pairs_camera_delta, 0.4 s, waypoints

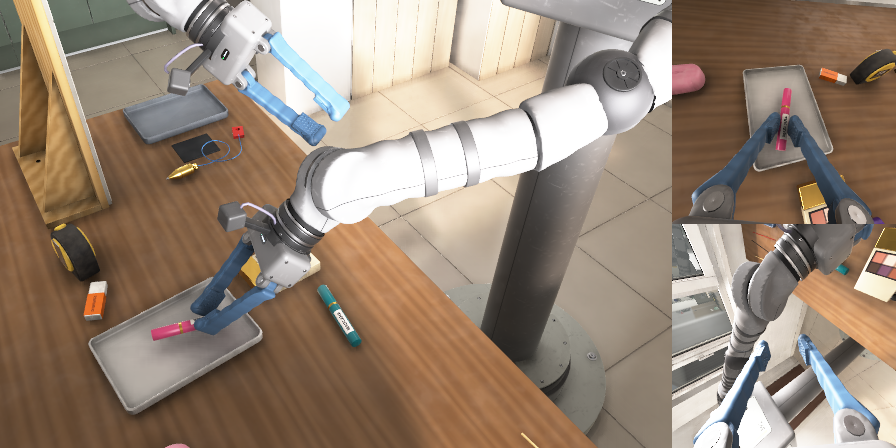R -16 -132 791, 76 63 15, -47 39 79, 45. L -166 118 813, -68 66 32, -31 -65 69, 13. Camera 682, 0 -73 -69

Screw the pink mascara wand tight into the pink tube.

R: position x=+0 y=+0 z=+0 | L: position x=+0 y=+9 z=+8 rotation rx=+0.5 ry=+0.0 rz=+0.0 grip=-13
